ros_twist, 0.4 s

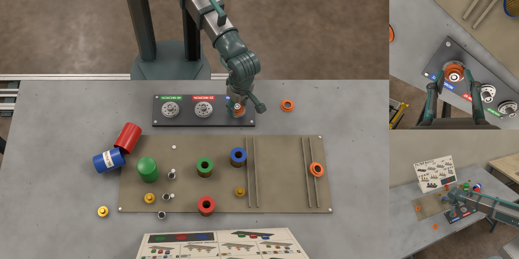R 561 283 39, 0 0 -100, 64 -77 0, 43. Base. Camera 1167 167 1167, -42 -2 -91, 0 100 -2

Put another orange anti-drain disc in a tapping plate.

twist: {linear: {x: -0.004, y: 0.022, z: 0.050}, angular: {x: 0.00, y: 0.00, z: 0.00}}
gripper: {position: 0.043}
cmd_vel: {linear: {x: 0.000, y: 0.000}, angular: {z: 0.000}}
